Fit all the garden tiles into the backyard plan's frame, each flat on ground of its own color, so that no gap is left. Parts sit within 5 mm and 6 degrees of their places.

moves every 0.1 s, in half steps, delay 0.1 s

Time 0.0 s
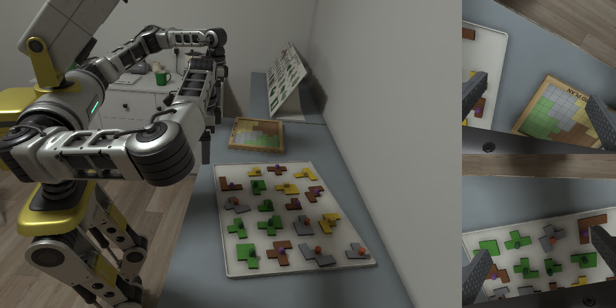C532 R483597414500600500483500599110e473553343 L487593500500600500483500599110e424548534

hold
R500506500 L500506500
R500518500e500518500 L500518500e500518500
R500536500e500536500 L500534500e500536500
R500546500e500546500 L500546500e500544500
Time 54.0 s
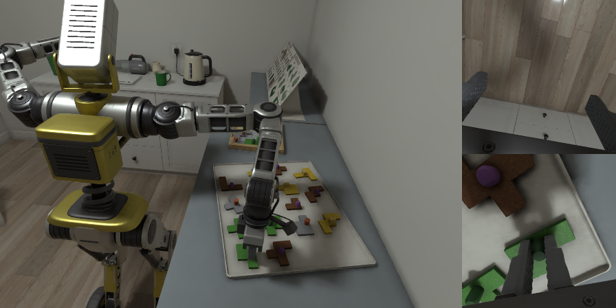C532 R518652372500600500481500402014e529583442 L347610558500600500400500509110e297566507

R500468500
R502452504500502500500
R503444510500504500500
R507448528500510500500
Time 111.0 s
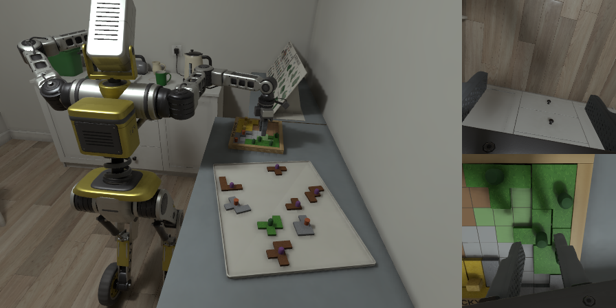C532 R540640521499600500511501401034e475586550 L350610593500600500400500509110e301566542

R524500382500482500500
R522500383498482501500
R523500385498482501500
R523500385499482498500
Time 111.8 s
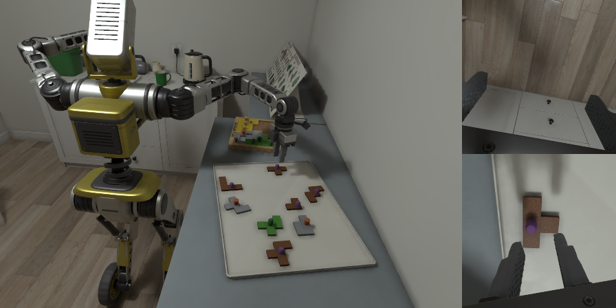C532 R551640469500600501537501407034e511583529 L350610593500600500400500509110e301566542

R522500383497482499500e562506409
R523502385500482500500e558510397
R524506386500484500500e547510399
R520510395499486498500e535510406
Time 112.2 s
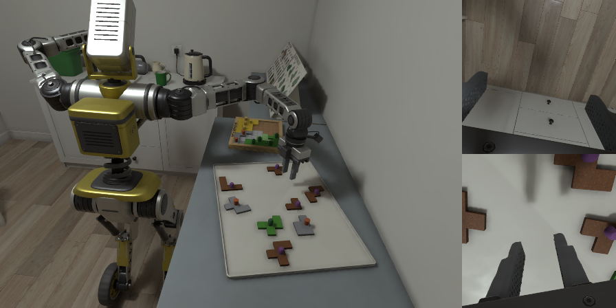C532 R556640444499600500549501413034e526584509 L350610593500600500400500509110e301566542

R517514411499488498500
R514514438499490498500
R509514463
R503512485
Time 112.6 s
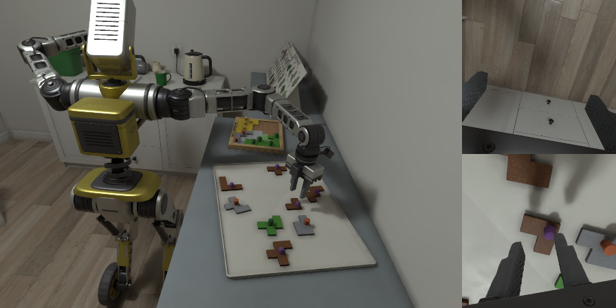C532 R559642424500600500557500418034e532586491 L350610593500600500400500509110e301566542

R500508496
hold
hold
hold
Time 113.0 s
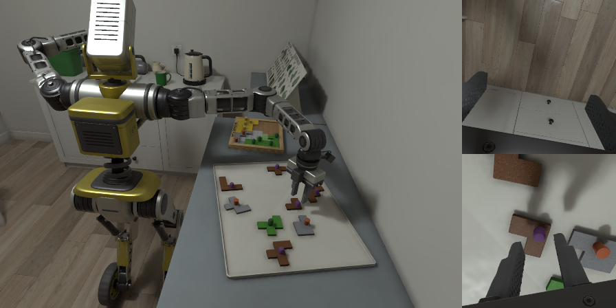C532 R560644422500600500558500418034e532586488 L350610593500600500400500509110e301566542

R503510501
R503520501
R503526501
R501528502
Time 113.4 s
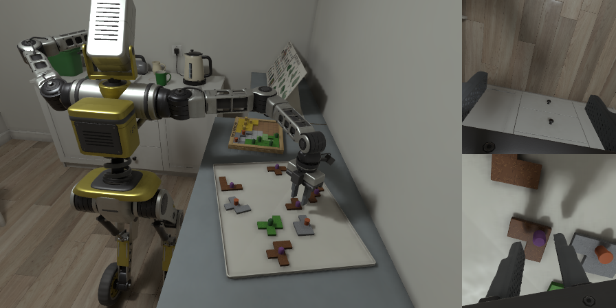C532 R560647422500600500558500418034e532586488 L350610593500600500400500509110e301566542

R500524500
R499518498
hold
R500502500
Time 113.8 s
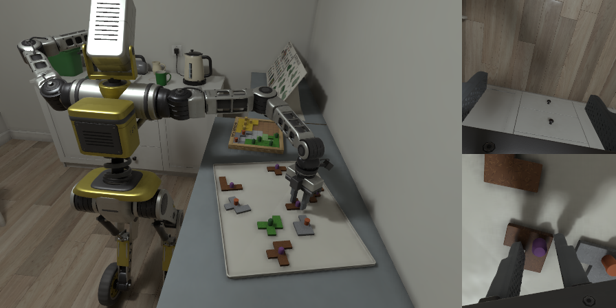C532 R560652422500600500558500418034e532586488 L350610593500600500400500510110e301566542

hold
R500500500500498500466
hold
R500500500500500500500
hold
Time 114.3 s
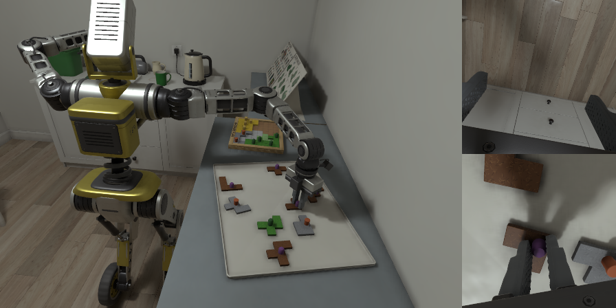C532 R560652422500600500558500419015e532586488 L350610593500600500400500509110e301566542

hold
hold
R500484500
R500468500
R499452503500502500500
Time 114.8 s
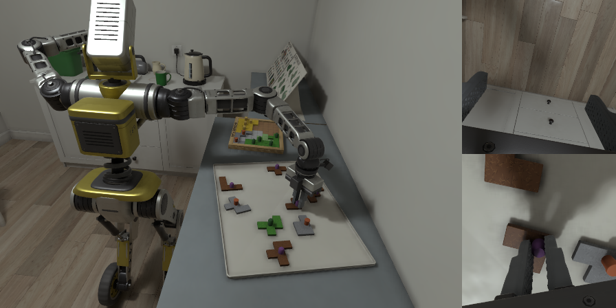C532 R560652422500600500558500419014e532586488 L350610593500600500400500509110e301566542

R499444510500504500500
R496450530500510500500
R490462553500520500500
R484478579501530502500
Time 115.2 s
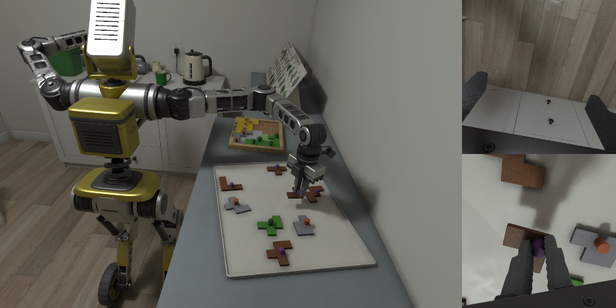C532 R560640425500600500555500416014e531585492 L350610593500600500400500509110e301566542

R482494599501538502500
R479500612500542500500e459502600
R479500615500544500500
R479502615501544502500
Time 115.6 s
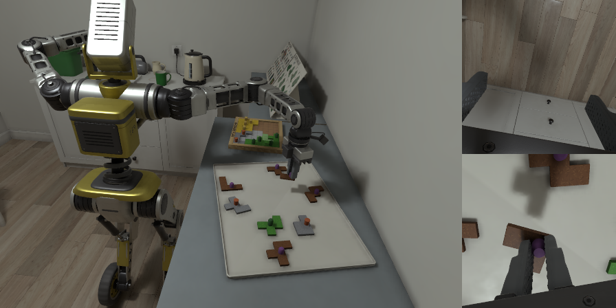C532 R556637446500600500530499405014e525584511 L350610593500600500400500510110e301566542

R479502615501544502500
R480500616500546500500
R480500616502546499500
R479500615503544501500
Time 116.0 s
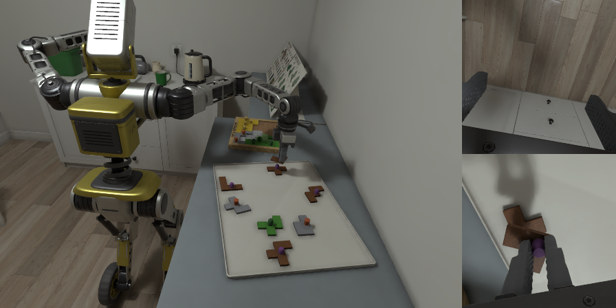C532 R551637471500600499497499400014e510585531 L350610593500600500400500509110e301566542

R479500615501544502500e418512559
R480500616500546500500
R479500615500546500500
R479500615503546501500
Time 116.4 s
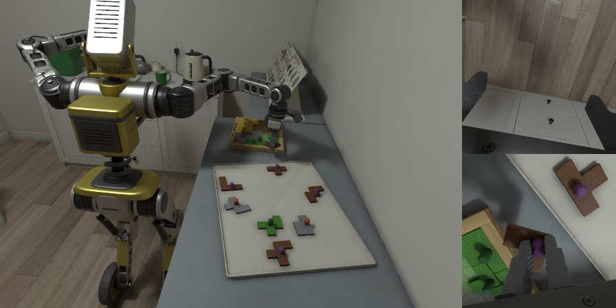C532 R546637497500600499464499407014e492587544 L350610593500600500400500510110e301565542

R480500616502546499500
R480500616500546500500
R479498615500546500500
R479500615501546502500
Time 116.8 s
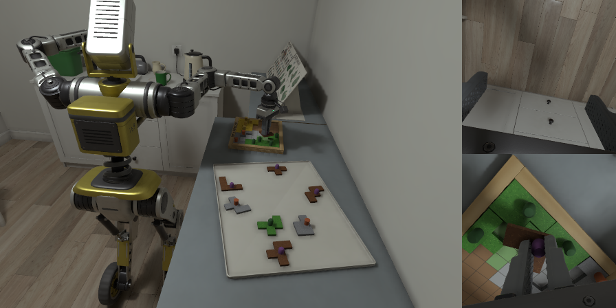C532 R542637522500600499434500425014e475587550 L350610593500600500400500509110e301565542

R480500614503544501500
R482500604502540499500
R485500588500534500500
R488508561500526500500
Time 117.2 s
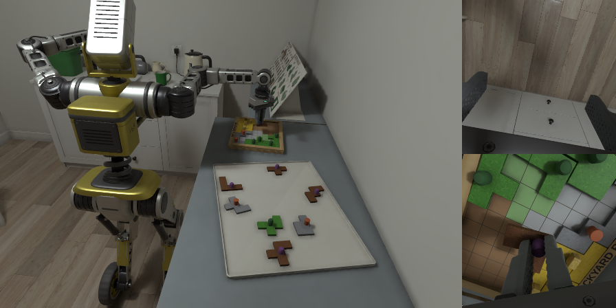C532 R537637547500600500414500449014e465587552 L350610593500600500400500509110e301565542

R492516536502516499500
R498520517502508499500e496520500
R500524504e500518500
R500526500e504514500
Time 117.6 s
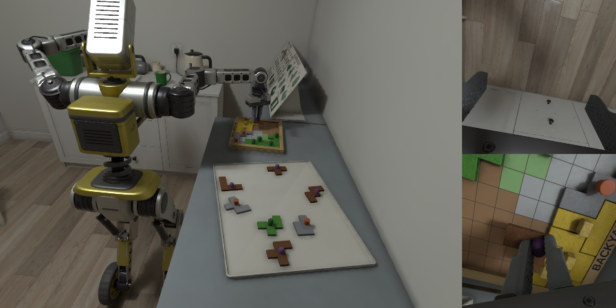C532 R535640556500600500408500462014e463589552 L350610593500600500400500509110e301566542

R500524500
R500520500
R500514500
hold
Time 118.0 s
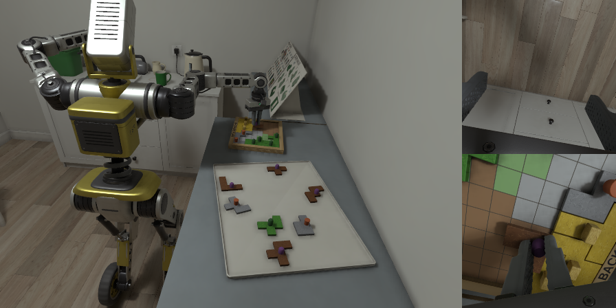C532 R535645556500600500408500462014e463592552 L350610593500600500400500510110e301566542

hold
hold
R499502498
R501504497
R502508499
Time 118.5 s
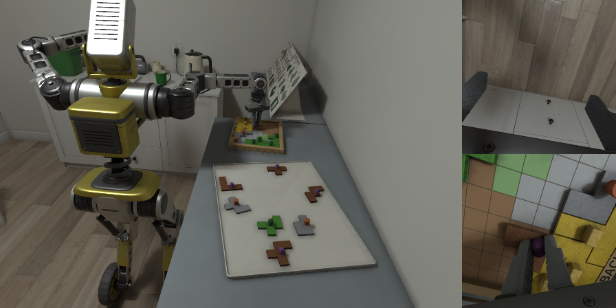C532 R535646556500600500408500462014e463593552 L350610593500600500400500509110e301566542

R500510500
R498512501
R498512501
R498508501
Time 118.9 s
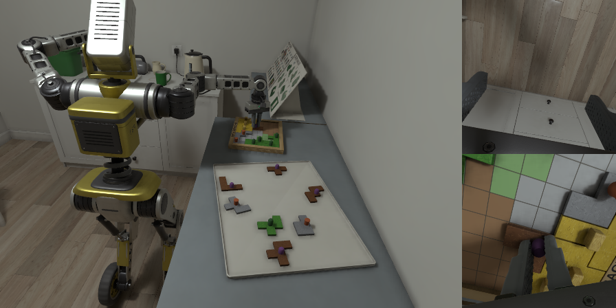C532 R535648556500600500408500462014e463594552 L350610593500600500400500509110e301566542

hold
hold
R500500500
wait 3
R500500500500500500510
R500500500500500500508
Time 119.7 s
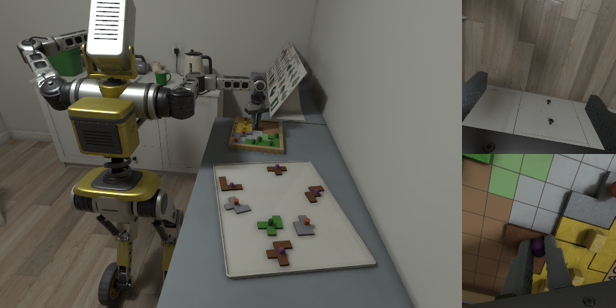C532 R535649556500600500408500462014e463594552 L350610593500600500400500509110e301566542

hold
hold
R500498500
R500490500
R500478500
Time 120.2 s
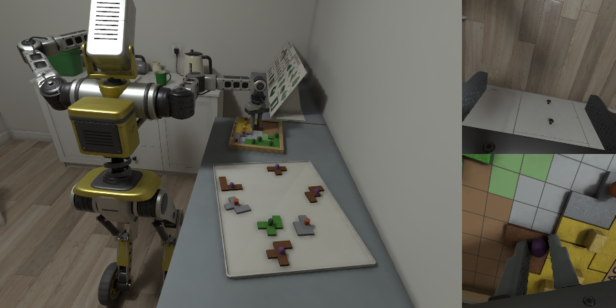C532 R535649556500600500408500462022e463594552 L350610593500600500400500509110e301566542

R500466496500498500500
R501464486500494500500
R507468467500488500500
R513478440500478500511
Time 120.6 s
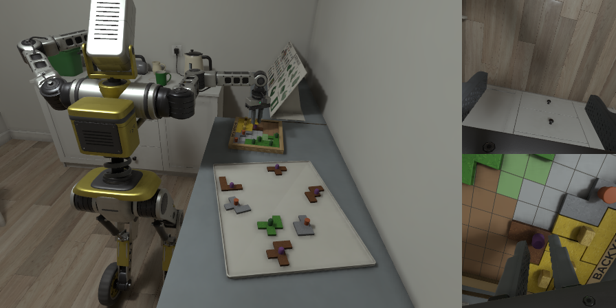C532 R535642554500600500409500459022e463591552 L350610593500600500400500509110e301566542

R517490415498468501500
R519498398498464501500
R520500391500460500500
R521500388500458500500
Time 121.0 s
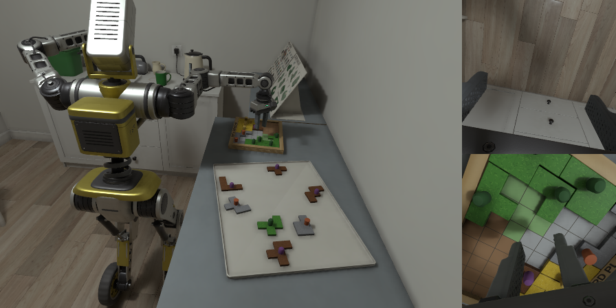C532 R539640534500600500421500438033e468589551 L350610593500600500400500510110e301566542

R522500387500458500500
R521502385500458500500
R520500386500456500500
R521500388498456501500
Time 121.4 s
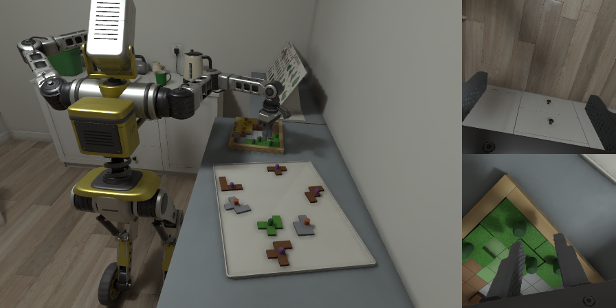C532 R544640509500600501445500417033e481589549 L350610593500600500400500509110e301566542

R522504387497458499500
R520508391499460498500
R518512404500462500500
R516514421500470500500
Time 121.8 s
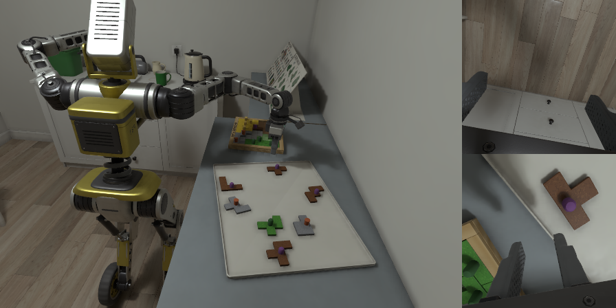C532 R548641485500600501473500404033e499589540 L350610593500600500400500509110e301566542

R511514446497480499500
R505514472497488499500
R501510490500494500500
R501506497
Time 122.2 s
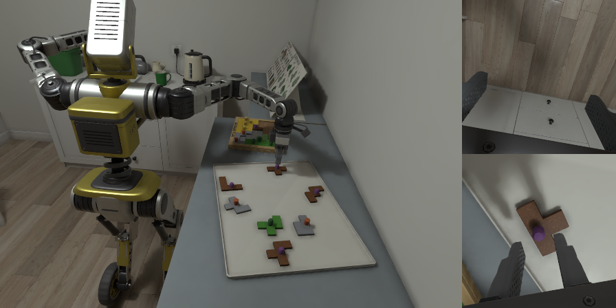C532 R550644475500600500486500401033e507589534 L350610593500600500400500509110e301566542

hold
hold
R501510502500504500500
R504520503500508500500
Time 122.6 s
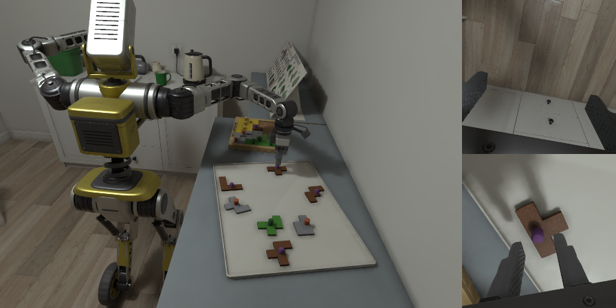C532 R550644475500600500487500401033e508590533 L350610593500600500400500509110e301566542

R503526501
R500528500e498518501
R500524500
R500518500
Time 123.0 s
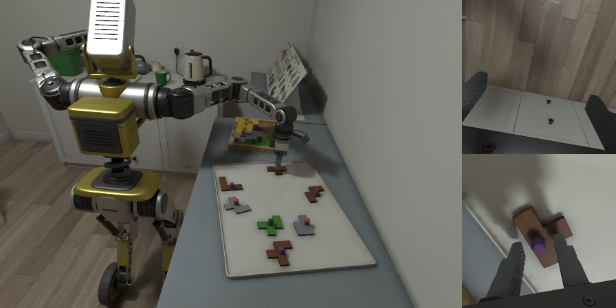C532 R551650475500600500483500401033e508592533 L350610593500600500400500509110e301566542

R500508500
hold
R500500500500500500467
hold
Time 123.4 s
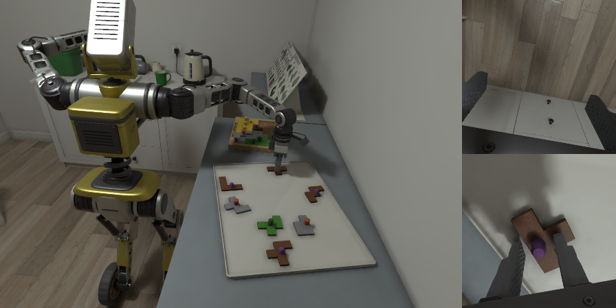C532 R551652475500600500483500401033e508593533 L350610593500600500400500510110e301566542

hold
hold
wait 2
R500486500
R501468502
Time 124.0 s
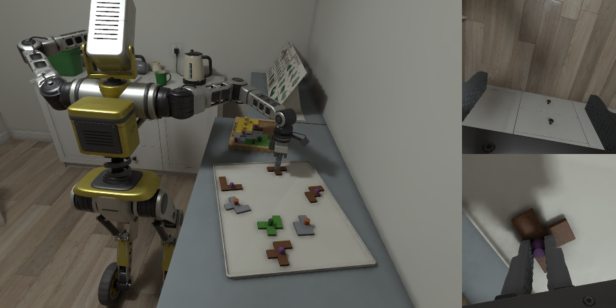C532 R551652475500600500483500401014e508593533 L350610593500600500400500509110e301566542

R500452504500502500500
R501444511500506500500
R504450532500518500500
R506462556500532500500
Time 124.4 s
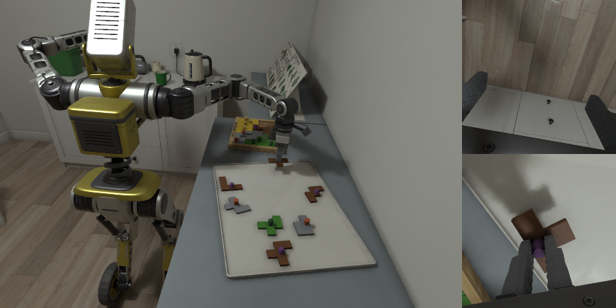C532 R551641477500600500479500402014e507590534 L350610593500600500400500509110e301566542

R511480586500548500500
R514494609500562500500
R516500621500570500500
R516500624500572500500
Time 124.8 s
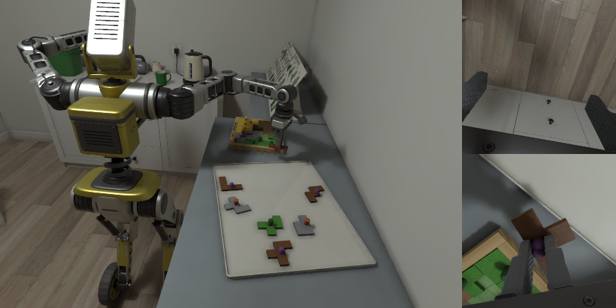C532 R554637497500600500443500418014e498588541 L350610593500600500400500509110e301566542

R517502626502572499500
R517502626502574499500
R517500626502574499500
R517500626502574499500
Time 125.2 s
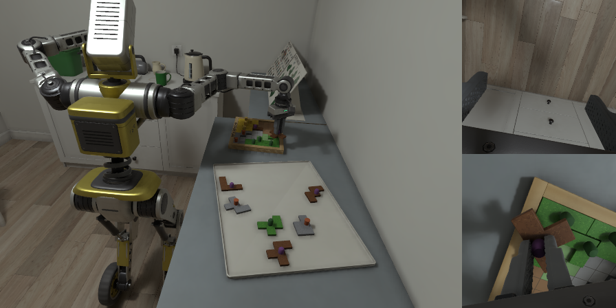C532 R557638525500600500409500459014e489588546 L350610593500600500400500510110e301566542

R517500626502574499500
R516500624502572499500
R515500610502566499500
R514500595503558501500
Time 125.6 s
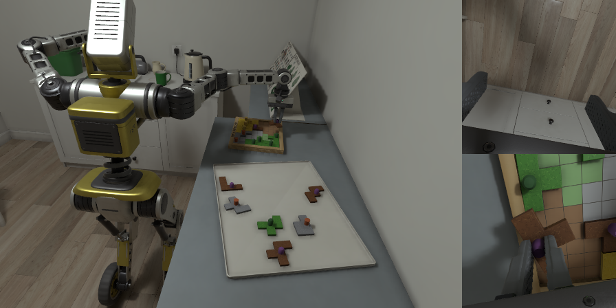C532 R560638553500600499401500511014e488587546 L350610593500600500400500509110e301566542

R510506568503542501500
R508514539502526499500
R504522516
R502526504
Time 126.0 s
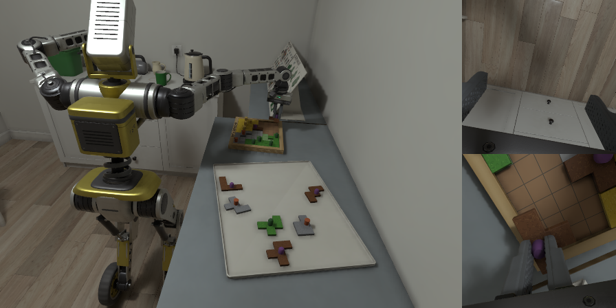C532 R562640566500600500407500537014e493587544 L350610593500600500400500509110e301566542

R502526499
R502524499
R502518499
R500514500
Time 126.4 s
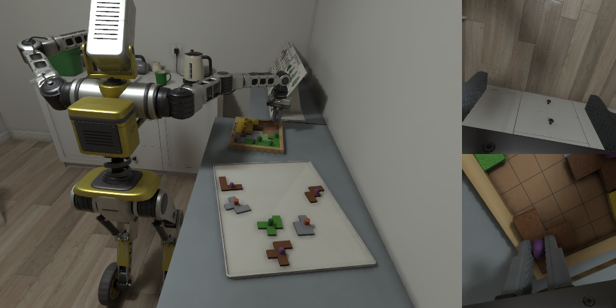C532 R562645566500600500407500538014e493590543 L350610593500600500400500509110e301566542

hold
hold
hold
R500502500500494500500
